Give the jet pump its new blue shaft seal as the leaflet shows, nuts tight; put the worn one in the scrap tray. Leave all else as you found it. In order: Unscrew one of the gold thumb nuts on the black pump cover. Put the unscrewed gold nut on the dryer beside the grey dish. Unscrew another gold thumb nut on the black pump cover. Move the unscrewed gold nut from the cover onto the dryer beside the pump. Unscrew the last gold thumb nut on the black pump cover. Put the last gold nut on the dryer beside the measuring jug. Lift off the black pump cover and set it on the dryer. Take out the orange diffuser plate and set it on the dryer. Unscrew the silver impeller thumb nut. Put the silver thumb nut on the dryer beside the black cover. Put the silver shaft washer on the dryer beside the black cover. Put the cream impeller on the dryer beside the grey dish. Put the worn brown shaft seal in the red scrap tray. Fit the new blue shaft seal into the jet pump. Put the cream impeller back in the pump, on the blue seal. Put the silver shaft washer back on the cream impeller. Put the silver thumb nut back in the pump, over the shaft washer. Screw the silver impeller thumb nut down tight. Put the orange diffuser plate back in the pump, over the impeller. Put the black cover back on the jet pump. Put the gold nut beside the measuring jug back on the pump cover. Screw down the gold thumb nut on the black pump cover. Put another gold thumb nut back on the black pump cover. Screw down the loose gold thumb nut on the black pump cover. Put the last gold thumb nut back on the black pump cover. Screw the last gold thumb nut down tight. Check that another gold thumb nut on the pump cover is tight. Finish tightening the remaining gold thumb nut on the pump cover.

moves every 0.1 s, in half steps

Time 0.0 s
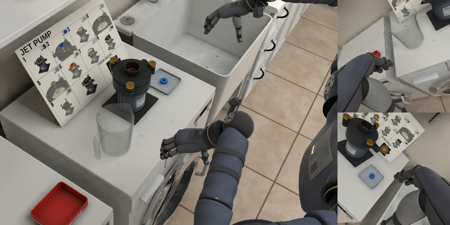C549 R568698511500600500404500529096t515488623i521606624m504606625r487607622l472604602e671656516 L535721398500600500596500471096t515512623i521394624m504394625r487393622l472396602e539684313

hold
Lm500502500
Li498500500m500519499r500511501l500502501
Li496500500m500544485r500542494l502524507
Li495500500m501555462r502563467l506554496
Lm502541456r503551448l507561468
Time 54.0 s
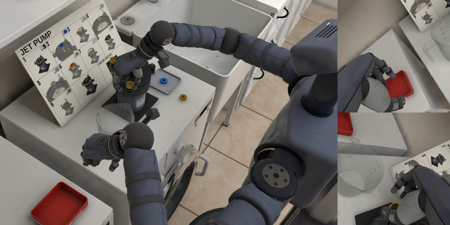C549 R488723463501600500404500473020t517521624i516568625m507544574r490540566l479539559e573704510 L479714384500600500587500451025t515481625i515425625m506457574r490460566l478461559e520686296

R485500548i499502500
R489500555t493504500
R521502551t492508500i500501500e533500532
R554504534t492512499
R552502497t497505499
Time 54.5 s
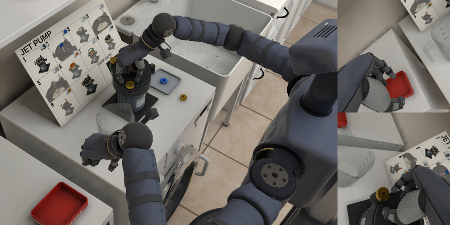C549 R492723473500600500404500473020t516523625i515571625m507544574r490540566l479539559e580705517 L478715385500600500587500451025t515481625i515425625m506457574r490460566l478461559e520686296

R529496467t499500500
R515498452
R511500445
R480500453i503488499
R444498473i502488499
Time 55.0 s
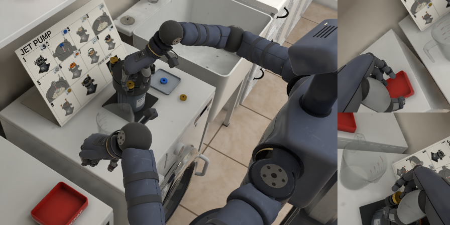C549 R494723464500600500404500473020t515523625i515572625m506544574r490540566l479539559e577705514 L479714384500600500587500451025t515481625i515425625m506457574r490460566l478461559e520686296

R448498503i500497500
R472502532i499501500
R485500548
R483500552
R483502541t489508498
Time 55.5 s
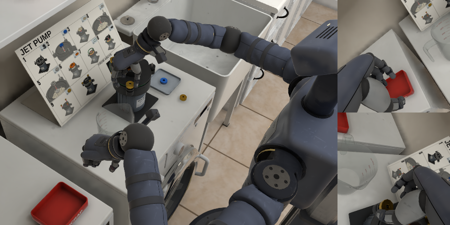C549 R487722469501600500404501473030t523512626i515570625m507544574r490540566l479539559e574704512 L480714384500600500587500451025t515481625i515425625m506457574r490460566l478461559e520686296

Rt489514498
hold
Rt500501500
hold
Rt502498501
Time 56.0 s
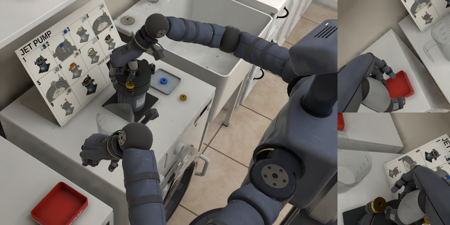C549 R485723471500600500404500473018t513524624i515570625m507544574r490540566l479539559e574703512 L479714384500600500587500451025t515481625i515425625m506457574r490460566l478461559e520686296

hold
R500500500t501498500
Rt501499500
hold
hold
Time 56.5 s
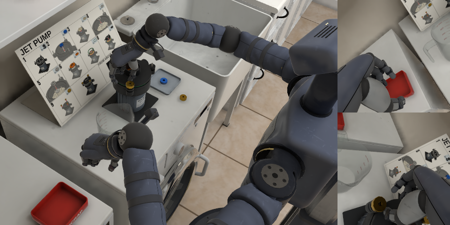C549 R485723471500600500404500473020t514522624i515570625m507544574r490540566l479539559e575703512 L479714384500600500587500451025t515481625i515425625m506457574r490460566l478461559e520686296

R501500501
R522500506
R559500515
R566500509
R540500484
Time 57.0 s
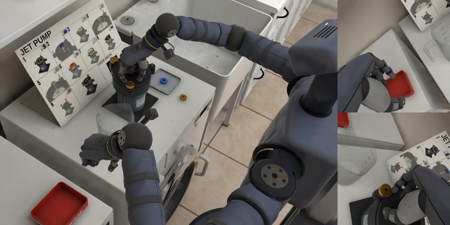C549 R494723473500600500404500473020t515522624i515571625m507544574r490540566l479539559e581706517 L479714384500600500587500451025t515481625i515425625m506457574r490460566l478461559e520686296

R515500461
R515500447e490496493
R498500443i502490500e479492484
R459498457i503485499
R442498489i502492499
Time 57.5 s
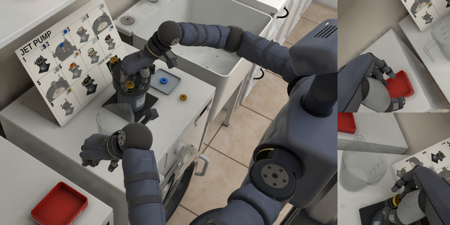C549 R493722463500600500404500473020t515522624i515570625m507544574r490540566l479539559e576704513 L479714384500600500587500451025t515481625i515425625m506457574r490460566l478461559e520686296

R461502520i500499500
R481502541i499503500
R485500551
R504500551t493506499
R541502543t492511499
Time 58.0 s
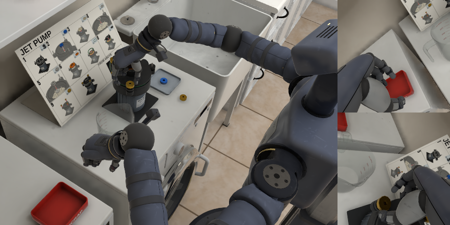C549 R488722471500600500404500473024t518518625i515571625m507544574r490540566l479539559e576703513 L479714384500600500587500451025t515481625i515425625m506457574r490460566l478461559e520686296

R556504515t495507499
R540500481t498501500
R521496458t500499500
R517498445
R497498445i503489500
